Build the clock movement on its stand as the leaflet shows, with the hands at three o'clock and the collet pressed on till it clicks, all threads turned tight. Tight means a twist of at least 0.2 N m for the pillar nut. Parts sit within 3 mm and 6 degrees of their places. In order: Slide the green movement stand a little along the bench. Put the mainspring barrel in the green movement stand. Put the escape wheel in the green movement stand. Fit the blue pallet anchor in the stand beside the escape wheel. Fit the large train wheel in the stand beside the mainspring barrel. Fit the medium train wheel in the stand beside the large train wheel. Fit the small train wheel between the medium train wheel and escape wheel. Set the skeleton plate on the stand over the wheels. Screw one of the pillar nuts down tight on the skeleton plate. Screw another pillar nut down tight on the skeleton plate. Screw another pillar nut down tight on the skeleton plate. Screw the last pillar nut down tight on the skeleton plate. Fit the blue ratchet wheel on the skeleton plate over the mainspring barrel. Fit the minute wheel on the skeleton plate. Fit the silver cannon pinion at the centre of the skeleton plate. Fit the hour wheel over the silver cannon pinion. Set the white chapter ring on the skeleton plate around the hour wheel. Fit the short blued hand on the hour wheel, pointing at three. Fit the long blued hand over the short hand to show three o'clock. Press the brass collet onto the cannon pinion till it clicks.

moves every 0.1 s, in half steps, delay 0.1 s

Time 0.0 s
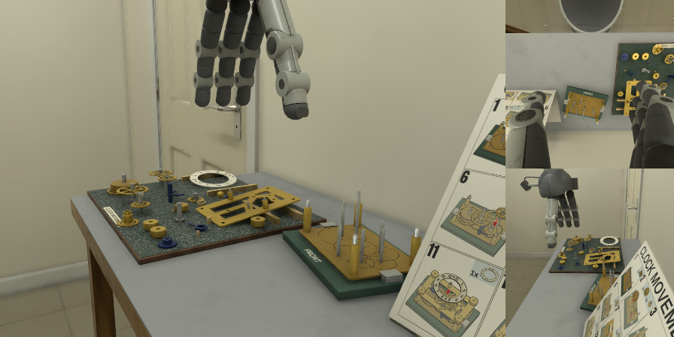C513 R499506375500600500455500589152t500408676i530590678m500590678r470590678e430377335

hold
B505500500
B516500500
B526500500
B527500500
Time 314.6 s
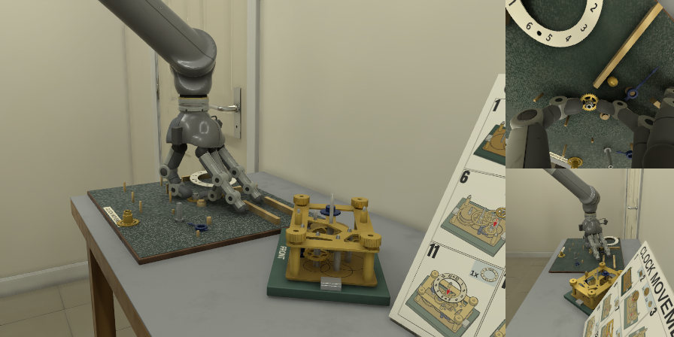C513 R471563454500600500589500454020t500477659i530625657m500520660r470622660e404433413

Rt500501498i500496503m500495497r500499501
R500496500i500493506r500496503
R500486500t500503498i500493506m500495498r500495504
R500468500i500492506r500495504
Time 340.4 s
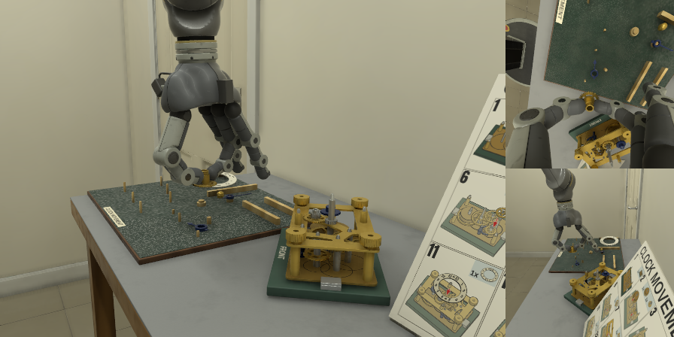C513 R483540403504600504569494572010t500482657i530600675m500515660r470599675e426391378

R597478457498498498500
R597478457500496498500
R594476458
R586478461500498498500e541514490
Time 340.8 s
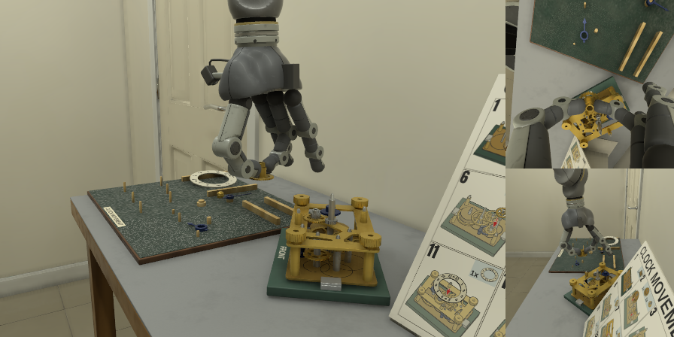C513 R505534394505600504567494574010t500482657i530600675m500515660r470599675e437392374

R574482466
R560494476500498500500
R549504480
R531516486
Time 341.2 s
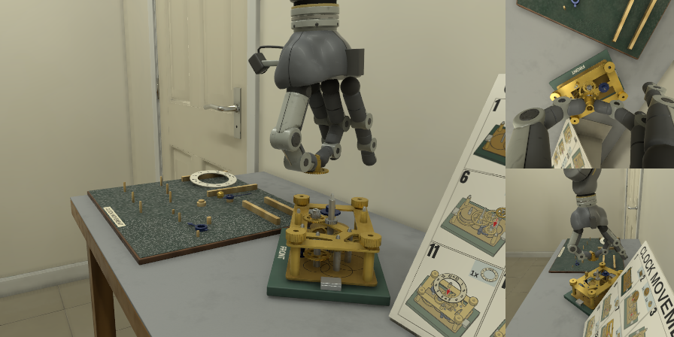C513 R522531387505600504566494575010t500482657i530600675m500515660r470599675e446395372

R513522495
R503516496
R502504498500500498500
hold
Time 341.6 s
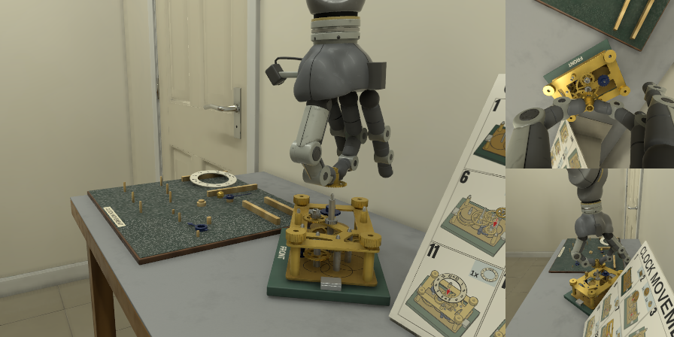C513 R526535385504600504566494575010t500482657i530600675m500515660r470599675e451399372

hold
R498500502
hold
hold
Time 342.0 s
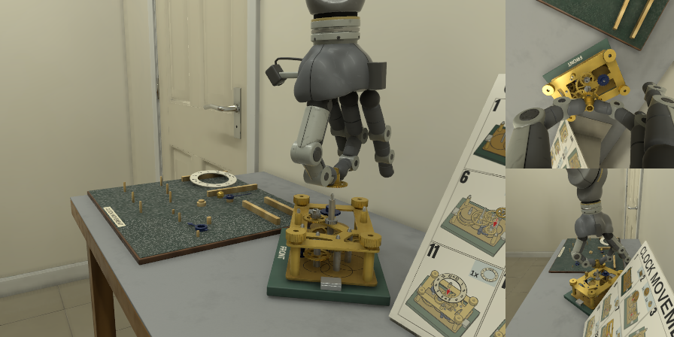C513 R526535385505600504566493575010t500482657i530600675m500515660r470599675e450398372

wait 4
R500502500
R500506500500498500500
R500510500
R500510500
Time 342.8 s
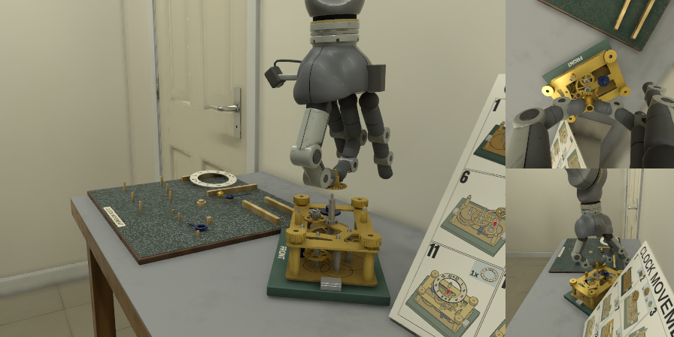C513 R526536385505600504565493576010t500482657i530600675m500515660r470599675e451399372

R500510500
R500510500
R500510498
R500510498
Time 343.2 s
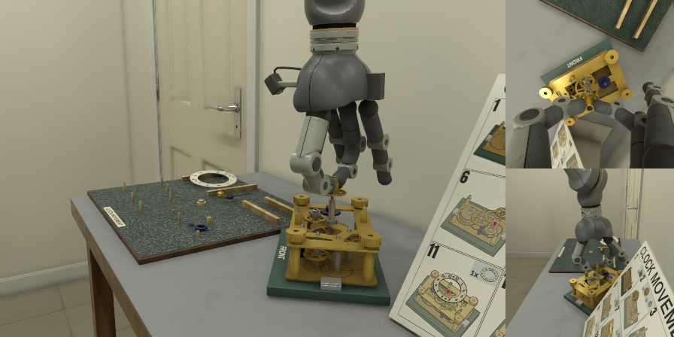C513 R526538385505600504565493576010t500482657i530600675m500515660r470599675e452400373

R500510498
R500510500
R500510500
R500512500
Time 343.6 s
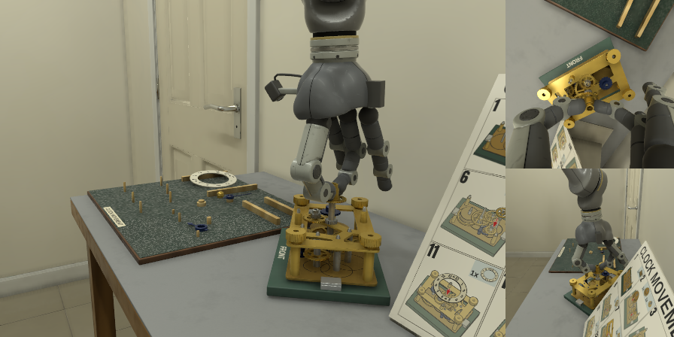C513 R526540385505600504565493576010t500482657i530600675m500515660r470599675e453401373

R500510500
R500510502
R500510500t500503499i500499500m500494497r500500499
R500510500
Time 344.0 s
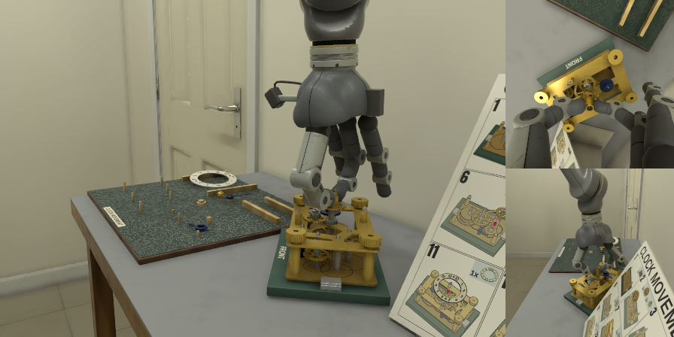C513 R526543385505600504565493576010t500482657i530600675m500515660r470599675e454402373

R502508500i500499500r500499500
R504504503i500497501r500496502
hold
R502498502
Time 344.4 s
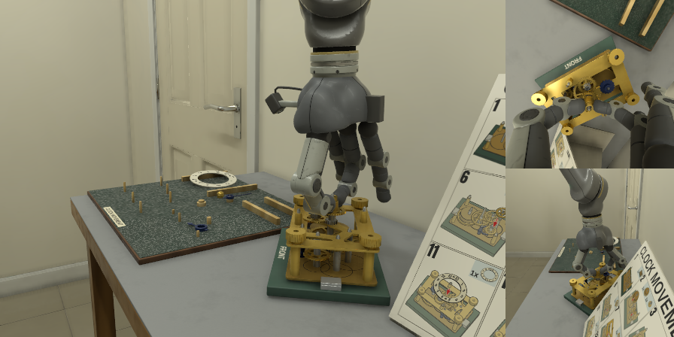C513 R526544385505600504565493576010t500481658i530596676m500515660r470596676e455404374

R500500500
R496500497
R495500495
hold
hold
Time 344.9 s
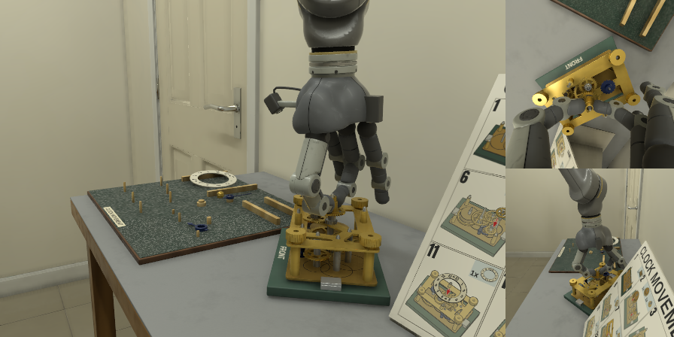C513 R526544385505600504565493576010t500481657i530596676m500515660r470595677e455403373

R500504500
R502508500
R502510502
R502510502
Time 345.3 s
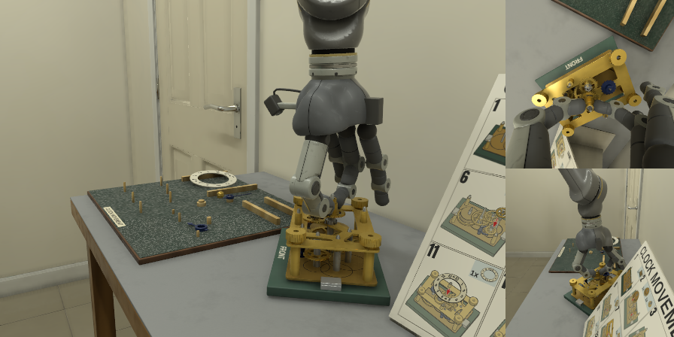C513 R526545384505600504565494576010t500482657i530596676m500515660r470595677e456404374

R500506500
hold
hold
hold
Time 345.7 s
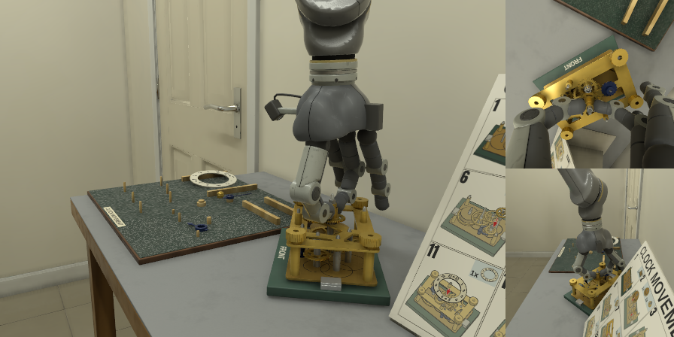C513 R526547385505600504565493576010t500482657i530596676m500515660r470595677e456405374

hold
Rt500502499m500497498
Rt500501500m500499500
R500500500t500499500m500501500
Rt500497500m500502500
Rt500496500m500503500
hold
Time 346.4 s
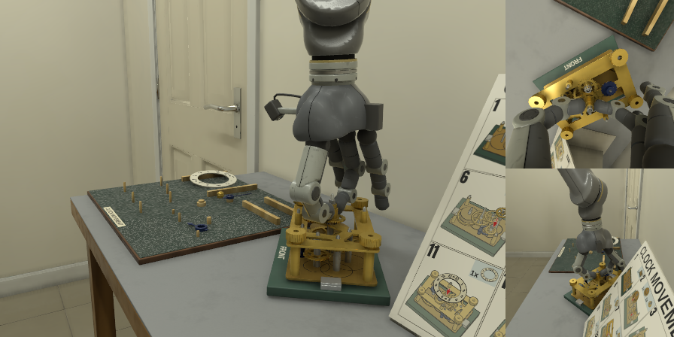C513 R526547385505600504565493576013t500480658i530596676m500517660r470595677e456405374

Ri500508496m500502500r500508496
Ri500517491r500517491
R500494500i500517490r500519489
R500482500i500516489m500501500r500515490
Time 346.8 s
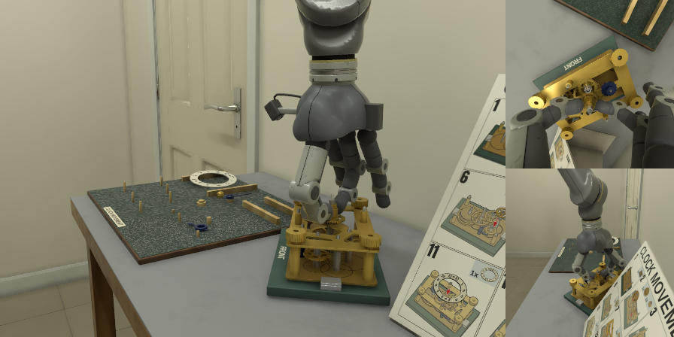C513 R526547385505600504565493576018t500478658i530604672m500520660r470603673e456405374

R497464504i500513490r500510492
R494444509502502502500i500510492r500510492e470476498
R489438524501504504500i500506495r500508493e465476503
R478452547501504504500
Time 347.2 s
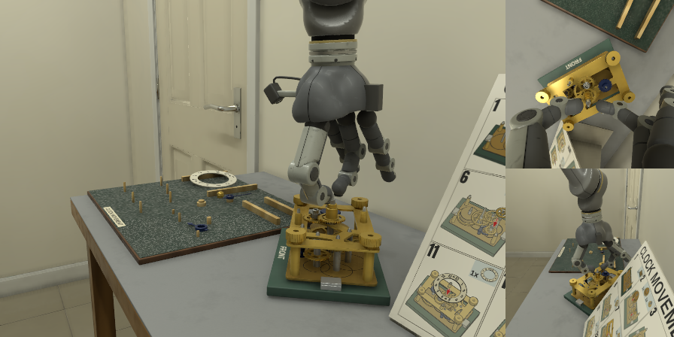C513 R526539386505600505566493575019t500477658i530621660m500520660r470619661e452401373

R470472565499506504500
R465492579499508504500i500501499r500504496
R462504586501508504500
R459508592501508504500r500505496
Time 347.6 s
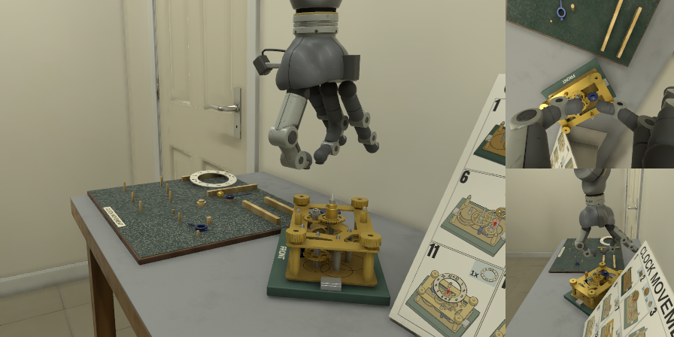C513 R519532399502600505569495572020t500477658i530624657m500520660r470621660e445399377

R456508593502508502500r500505496e469520543
R456508595502510502500r500503497e467522542
R456508593502510502500r500500499e472524539
R458506593504508503500e474524537
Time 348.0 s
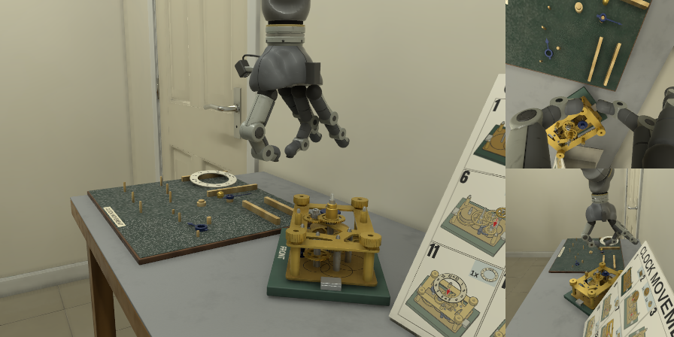C513 R510534419500600506574496567020t500477658i530625657m500520660r470625657e438403386

R458506593503508505500r500503497
R456508595504510503500r500503497
R456508595504510503500r500503497
R456506593504508503500r500503497
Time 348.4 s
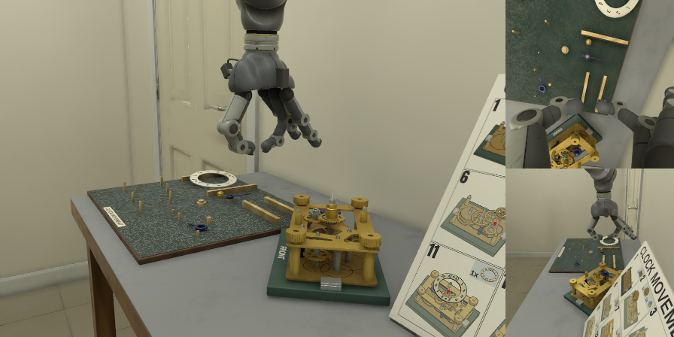C513 R500536440498600507579497561020t500477658i530625657m500520660r470621660e432409394

R458506593502508502500r500503497
R458508593502510502500r500503497
R456508593504510503500e479544532
R456508593504508503500r500503497e479548532
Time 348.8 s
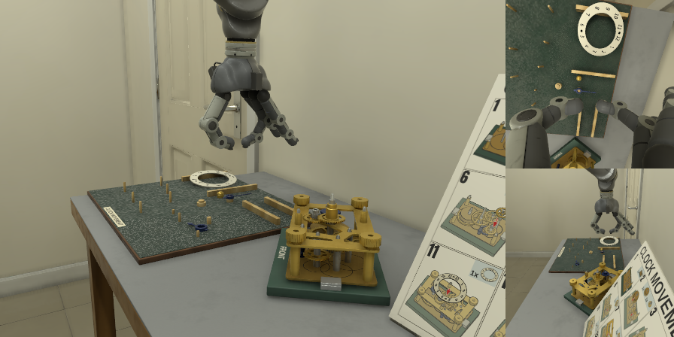C513 R490537464496600508584499555020t500477658i530625657m500520660r470618662e427420403

R459506588504508503500r500503497e486546528
R465506579504508503500r500503497e491544523
R472510566504506503500
R477518554504506503500r500505496
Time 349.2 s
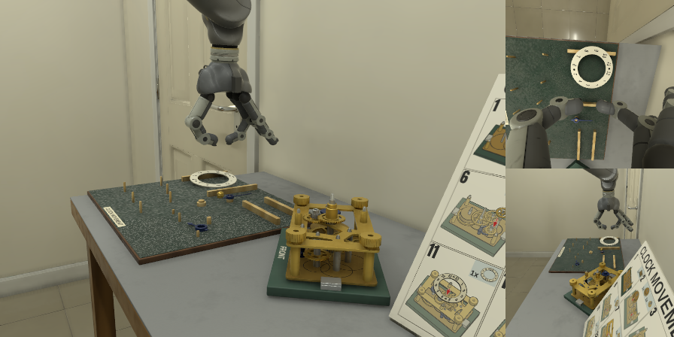C513 R482539481495599510587500550020t500477658i530625657m500520660r470616664e424428408

R482524539r500506495
R490526520r500505496
R496520509r500505496
R500510502r500505496
